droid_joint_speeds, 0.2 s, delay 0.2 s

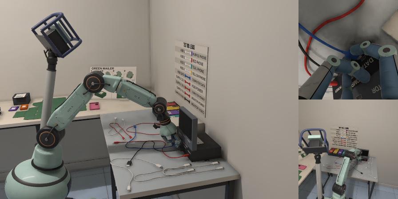R joints 15 24 82 12 45 -25, 608 -133 21, 30 1 -95, 95 7 30, 22, tips 0 28 100, 14 5 135, -14 4 136. Torso joints 74. Base. Camera 171 -1407 710, 22 93 -30, 97 -24 -2

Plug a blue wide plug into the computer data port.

[0.00, 0.04, -0.06, 0.03, -0.02, -0.02, 0.95, 0.000, 0.000, 0.006, 0.000, 0.000, 0.000, 0.000, 0.000, 0.000, 0.000, 0.000, 0.000, 0.00]
